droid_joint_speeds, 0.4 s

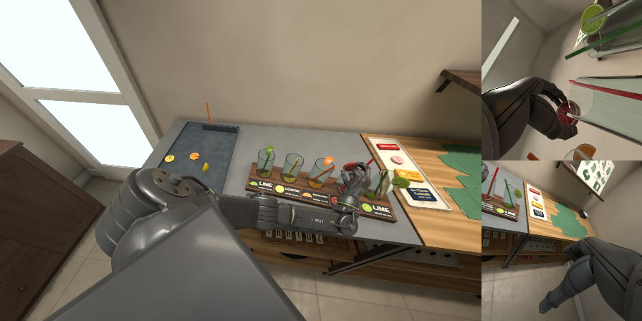R joints 35 121 -28 129 100 -48 28, 388 -391 1209, 0 0 -100, 100 0 0, 81, tips 13 -10 103, 18 89 104, 3 90 105, -11 90 102, -24 88 86. L joints 38 -1 -57 50 -93 -76 69, 657 79 1024, 67 74 2, -46 44 -77, 43, tips 12 -10 104, 20 -65 106, 5 -65 106, -8 -34 53, -18 -33 48. Torso joints 818. Base. Head 50 48. Camera 104 58 1486, 43 51 -74, 76 -64 0

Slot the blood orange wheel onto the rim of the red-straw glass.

[0.00, 0.00, 0.00, 0.00, 0.00, 0.00, 0.00, 0.00, 0.000, 0.000, 0.000, 0.000, 0.000, 0.000, 0.000, 0.000, 0.000, 0.000, 0.000, 0.000, 0.000, 0.000, 0.000, 0.02, -0.06, -0.04, -0.20, -0.02, -0.05, 0.14, 0.65, 0.000, 0.000, 0.000, 0.000, 0.000, 0.000, 0.000, 0.000, 0.000, 0.000, 0.000, 0.000, 0.000, 0.000, 0.000, 0.000, 0.000, 0.000, 0.000, 0.00, 0.00]
